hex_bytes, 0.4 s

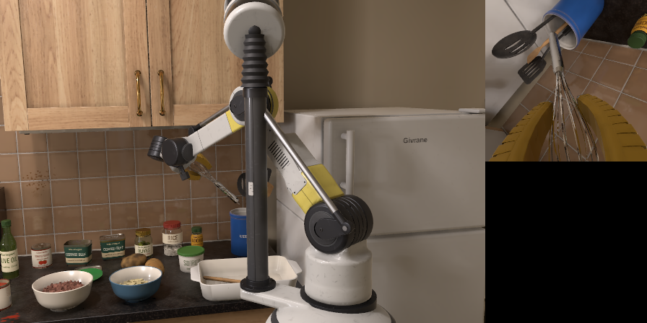R -149 293 1761, 46 42 79, -73 68 6, 36. Camera 625, 0 15 99, 100 2 0

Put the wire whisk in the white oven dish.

8F791E75B7348E849AFFF
